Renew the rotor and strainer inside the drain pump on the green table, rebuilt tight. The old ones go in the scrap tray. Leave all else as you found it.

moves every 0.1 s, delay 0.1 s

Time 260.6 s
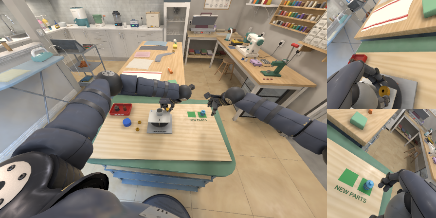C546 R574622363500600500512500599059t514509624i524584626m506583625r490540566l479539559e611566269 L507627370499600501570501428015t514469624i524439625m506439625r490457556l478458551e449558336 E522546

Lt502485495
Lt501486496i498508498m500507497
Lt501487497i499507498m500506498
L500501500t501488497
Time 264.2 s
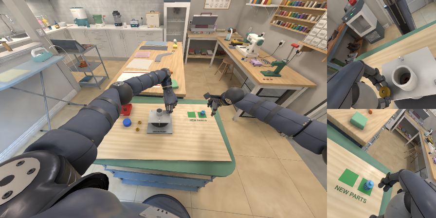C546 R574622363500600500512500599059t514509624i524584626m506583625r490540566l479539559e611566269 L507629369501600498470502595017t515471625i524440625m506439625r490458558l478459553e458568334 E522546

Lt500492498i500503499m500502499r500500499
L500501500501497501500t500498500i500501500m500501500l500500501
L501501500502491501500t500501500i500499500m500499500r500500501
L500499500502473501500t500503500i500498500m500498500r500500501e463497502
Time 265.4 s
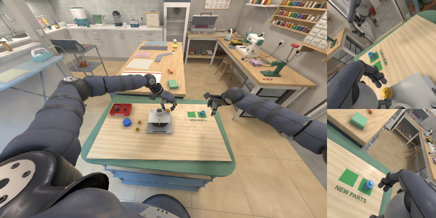C546 R574622364500600500512500599059t514509624i524584626m506583625r490540566l479539559e611566269 L508626370499600500401499483029t515475625i524431626m507431625r490459563l478460558e418558329 E522546

L500500501500469500500r500500502l500500501
L500500500500470499500r500500502e500483500
L500500499500470499500
L500500499500470500500l501501501
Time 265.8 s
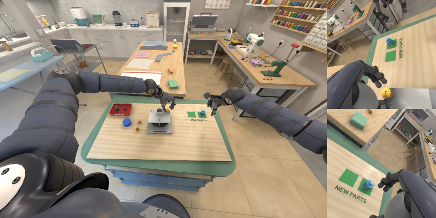C546 R574622363500600500512500599059t514509624i524584626m506583625r490540566l479539559e611566269 L508626370500600500419500442029t515475625i524431626m507431625r490460565l478460559e417552329 E522546

R501500500 L500502500500468500500
L500503501500462500500
L500504500500457500500e521506509
L500503500500452500500
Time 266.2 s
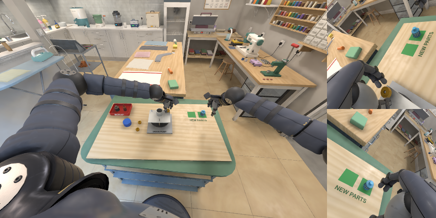C546 R574622364500600500512500599059t514509624i524584626m506583625r490540566l479539559e611566269 L507628369500600500462500408029t515475625i524431626m507431625r490460566l479461559e422554331 E522546

L501501500500448500500
L501502500500446500500e544510510
L500504500500447501500
L500504500500454501500e543508505
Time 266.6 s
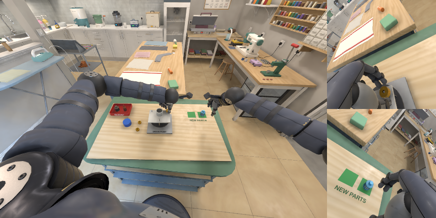C546 R574622364500600500512500599059t514509624i524584626m506583625r490540566l479539559e611566269 L507629370501600501539500408029t515475625i524431626m507431625r490460566l479461559e439560335 E522546

L500504499499463501500
L500501499499478501500
hold
L499500500500499500500
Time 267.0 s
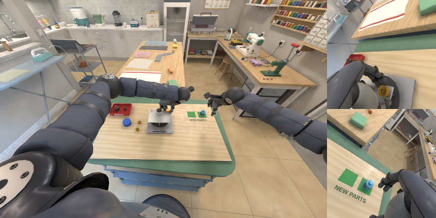C546 R574622364500600500512500599059t514509624i524584626m506583625r490540566l479539559e611566269 L507629369500600500568500427029t515475625i524431626m507431625r490460566l479461559e448561335 E522546

L499500500
Lt500495500i500504500m500504500
L500500500500501500500t500494500i500506500m500505500
L500499500500502500500t500494500m500505500
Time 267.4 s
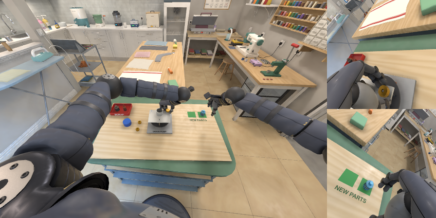C546 R574622364500600500512500599059t514509624i524584626m506583625r490540566l479539559e611566269 L507629370500600500568500427022t515471625i524434626m507434626r490460566l479461559e448561335 E522546

L499499499500503500500t500497499i499502499m500502499
L499500499500503500500t501489497i499504499m500505498r500500499l500500499
L500500500500503500500t501481493i498509497m499509496r500500497l500500497
L500499500500504500500t502475490i498512496m499511495
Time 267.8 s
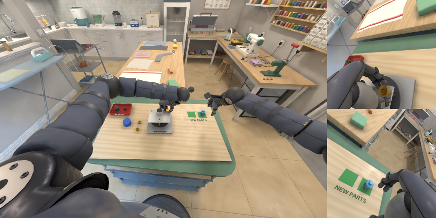C546 R574622364500600500512500599059t514509624i524584626m506583625r490540566l479539559e611566269 L507629369500600500565500424017t516469624i523437625m507437625r490460565l479461559e447561335 E522546

R499500500 L499499500500513500500t501476491r500500497l501500497
L498499500500525500500i499512496r500500497l501499498
L498499500500537500500m500510496l501499498e467491497
L498499501500546500500r500500497l500500498
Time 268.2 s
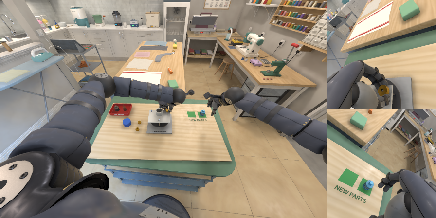C546 R574622364500600500512500599059t514509624i524584626m506583625r490540566l479539559e611566269 L507630369500600500534500406015t516468624i524438625m506438624r491460561l479460555e439559335 E522546

L498499501500550500500r500500497l500500498e458489492
L499499500500551499500
L499499500500550499500t501478492i498510497m500508497r499499498l500499498
L499499500500548499500t500480493e472491491
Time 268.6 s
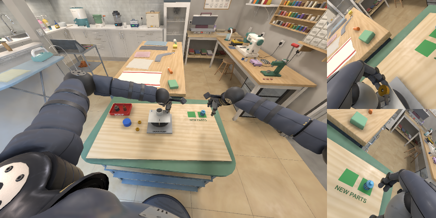C546 R574622364500600500512500599059t514509624i524584626m506583625r490540566l479539559e611566269 L507629369499600499461499408015t516468624i524438625m506438625r490460558l479460553e422555331 E522546

Re500499500 L499499500500542499500r500499498e485484494
R501500499 L500499500500534499500t500482494i498510497m500508497r500499499l500499499
L500499500500529500500t500483494i498509497
L500499501500527500500t500484495m499508497r500499499
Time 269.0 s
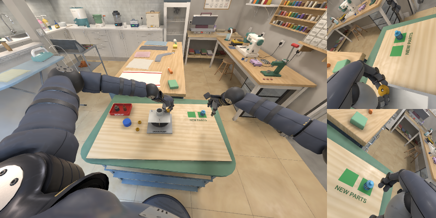C546 R574622363500600500512500599059t514509624i524584626m506583625r490540566l479539559e611566269 L507629369499600500422499438015t515468624i524437625m507437625r490459557l478459551e418551329 E522546

L500499501500526500500i498508497m499507497r500499499
L500499501501527500500t501485495
L500499501500527499500i499508498r499499499e499528499
L500499501500530499500t500483494e503537500
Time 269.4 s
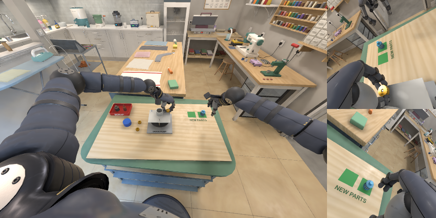C546 R574622364500600500512500599059t514509624i524584626m506583625r490540566l479539559e611566269 L507629370499600500404499473016t516468624i523437625m506438625r490458556l478459551e418553330 E522546

L499499501500536500500e511536501
L500499500500542500500
L501500500500547500500
L501500500500550500500
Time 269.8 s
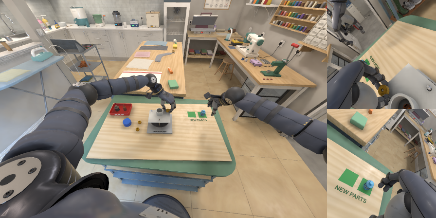C546 R574622363500600500512500599059t514509624i524584626m506583625r490540566l479539559e611566269 L507629370500600500408500538015t515467624i524437625m506437625r490458556l478458551e428568331 E522546

L501500500500551500500
L501500500500550500500e561495508
L501499499500543501500
L501499499501534501500
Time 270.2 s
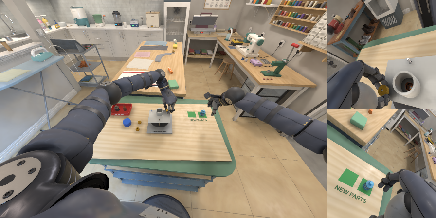C546 R574622363500600500512500599059t514509624i524584626m506583625r490540566l479539559e611566269 L507629370501600499455501589015t515468624i524437625m506437625r490458556l478458551e451568334 E522546

L501499499501519501500
hold
L500499499500502501500t500484495i498509497r500499500
hold
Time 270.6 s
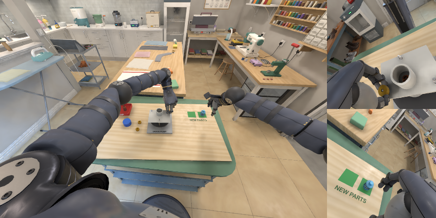C546 R574622363500600500512500599059t514509624i524584626m506583625r490540566l479539559e611566269 L507629370501600500470501595015t515468624i524437625m506437625r490458556l478458551e457568334 E522546

hold
L501498499501496501500t500488496i499506498m500505498
L500497499500490501500t500496499i500502500m500502500
L500496499500473500500t500501500i500499500m500499500e464497501
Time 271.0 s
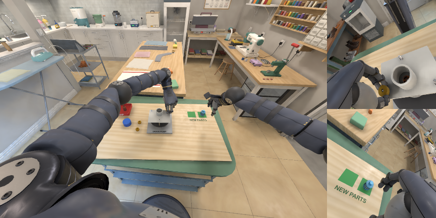C546 R574622363500600500512500599059t514509624i524584626m506583625r490540566l479539559e611566269 L507629370500600500467500594016t515468624i524438625m506437625r490457556l478458551e457568334 E522546

L500495499501456500500t501502500i500497500m500498500e442497499
L500495499500448500500t501502500i500496500m500496500e437498494
L500496499500447499500t501503500i500496500m500495500e441496490
R499500500 L499495499500449499500m500497500e447490488
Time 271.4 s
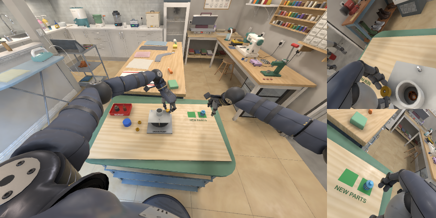C546 R574622363500600500512500599059t514509624i524584626m506583625r490540566l479539559e611566269 L508628370499600500411499547024t515472624i524433626m506433625r490457556l478458551e431566333 E522546

L500494500500452499500t500502500r500501501l500500501e458482489
L501496501500457500500t500502500r500502503e471480491
L501499500500464500500r500503504l501502505e482481494
L500500500500468499500m500499500r500501506l500501503
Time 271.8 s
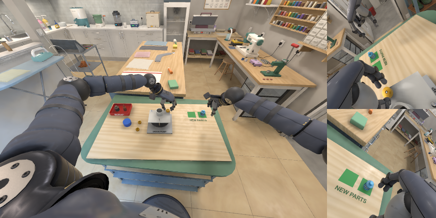C546 R574622364500600500512500599059t514509624i524584626m506583625r490540566l479539559e611566269 L508626370499600500401499484027t515474624i524432626m506432625r490459559l478459553e418558329 E522546

L499500500500469500500r500501504l501503504
L500500500500469500500l501502503
L500500500500469500500r500500502e503487501
L500500500500470500500r500500502
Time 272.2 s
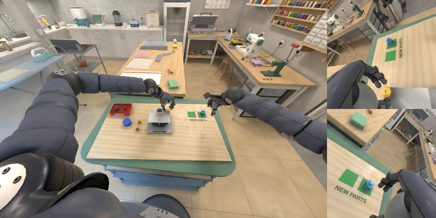C546 R574622364500600500512500599059t514509624i524584626m506583625r490540566l479539559e611566269 L507626370499600500419499441028t515475624i524432626m506431625r490460563l479462557e417552329 E522546

R501499499 L501502500500466500500r500500502l500500501
L501504500500461500500r500500502
R500500500 L500504500500456499500l500499501
L500502500500451500500e530508510
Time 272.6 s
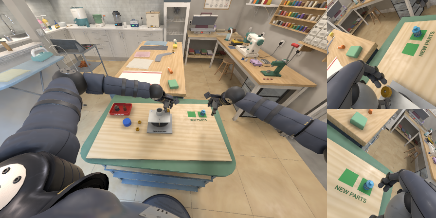C546 R574621363500600500512500599059t514509624i524584626m506583625r490540566l479539559e611566269 L507627370500600499464500407028t515475624i524432626m506431625r490460565l479462558e422555331 E522546

L500502500500448500500l500499501e542504512
L501503500500446500500
L501504500500449501500
L500504500500457501500
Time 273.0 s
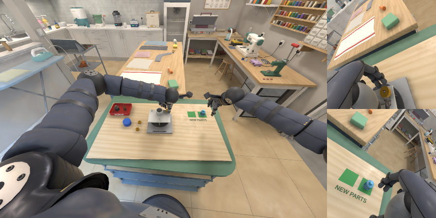C546 R574621363500600500512500599059t514509624i524584626m506583625r490540566l479539559e611566269 L507628370501600500531500405028t515475624i524432626m506431625r490460566l478461559e435557334 E522546

L499503499499468501500e530508502
L499501499499483501500
hold
L500500499500500500500
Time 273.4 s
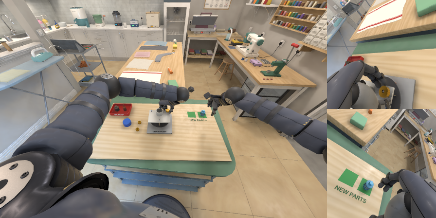C546 R574622363500600500512500599059t514509624i524584626m506583625r490540566l479539559e611566269 L507629370500600500565500424028t515475624i524432626m506431625r490460566l478461559e447561335 E522546

hold
Lt500495500i500506500m501504500
L501501500500501500500
L501501500500502500500t500495500i500506500m500505500
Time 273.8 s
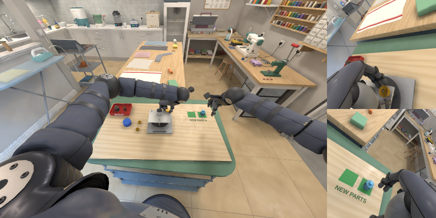C546 R574622363500600500512500599059t514509624i524584626m506583625r490540566l479539559e611566269 L507629369500600500565500424024t515473624i524434626m506433625r490460566l478461559e447561335 E522546

L500500500500503500500t500499500i500502500m499500500
L500500500500503500500t501491497i499505498m500503498r500500499l501500499
L500500499500503500500t502484495i498508497m500506497r500500497l501500497
L500500499500507500500t502483494i498509497m500507497
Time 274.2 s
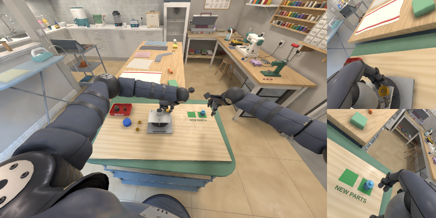C546 R574622363500600500512500599059t514509624i524584626m506583625r490540566l479539559e611566269 L508629369500600500561500421017t515469624i524437625m506436624r490460565l479461558e446561335 E522546

L499499500500518500500i498510497m500507498r500500497l501500497
L499499500500531500500t501484495m500507498r500500497l501500498e473491498
L499499500500544499500t501485495l500500498
L499500500500553499500t501484495r500500497l500500498e456490492
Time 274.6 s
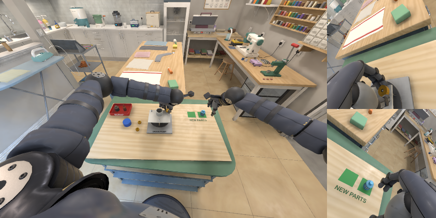C546 R574622364500600500512500599059t514509624i524584626m506583625r490540566l479539559e611566269 L507630369500600500521500402016t516469624i523438625m506437624r490460561l479461555e435558334 E522546

L500500500500556500500t501482495i499510497l500500498
L500499500500554500500t501480493i499511496m499507497r500499497l500499498
Re500501500 L500499500500546499500t501477492i498512496m499508497l500499498e474488491
L500500500500539499500m500509496r500499498
